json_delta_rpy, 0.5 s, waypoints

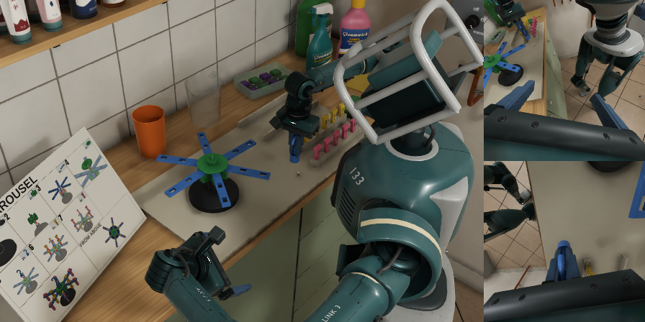R 291 -326 112, 0 0 -100, 94 -35 0, 7. L 348 173 185, -37 -71 -60, -65 66 -38, 110. Base. Camera 138 927 1091, 19 -75 -63, -97 -24 0

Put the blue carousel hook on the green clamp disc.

{"right": {"position": {"x": 60.3, "y": 38.4, "z": 90.4}, "rotation": {"roll": -0.6, "pitch": 0.0, "yaw": 38.6}, "grip": 0.00}, "left": {"position": {"x": 0.3, "y": 0.1, "z": -0.2}}, "base": {"forward": 0.1, "left": 0.0, "turn_left": 0.0}}
